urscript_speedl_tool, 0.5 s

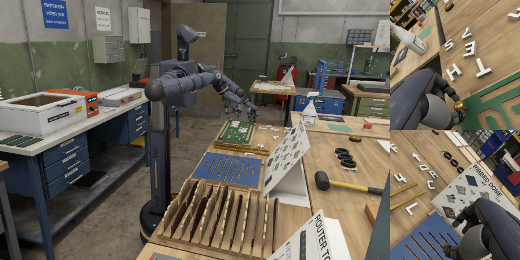R 205 381 1358, 0 100 0, 100 0 1, 19, tips 15 23 125, 15 71 125, 6 44 74, -10 40 66, -21 39 59. L 457 594 2035, 4 100 0, -98 4 18, 8, tips 15 -30 124, 15 -61 125, 7 -45 63, -10 -42 56, -22 -41 51. Base. Camera 653, 1 32 95, 100 -2 0

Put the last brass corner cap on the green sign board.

speedl(in_tool([0.000, 0.000, 0.000, 0.00, 0.00, 0.00]), a=5) # right
rq_move(203) # right
set_thumb([0.000, 0.000, 0.000]) # right
set_index([0.000, 0.000, 0.000]) # right
set_middle([0.000, 0.000, 0.000]) # right
set_ring([0.000, 0.000, 0.000]) # right
set_little([0.000, 0.000, 0.000]) # right
speedl(in_tool([0.000, 0.001, 0.028, 0.00, 0.00, 0.00]), a=5) # left
rq_move(255) # left
set_thumb([0.000, 0.000, 0.000]) # left
set_index([0.000, 0.000, 0.000]) # left
set_middle([0.000, 0.000, 0.000]) # left
set_ring([0.000, 0.000, 0.000]) # left
set_little([0.000, 0.000, 0.000]) # left
set_base([0.000, 0.000, 0.000])
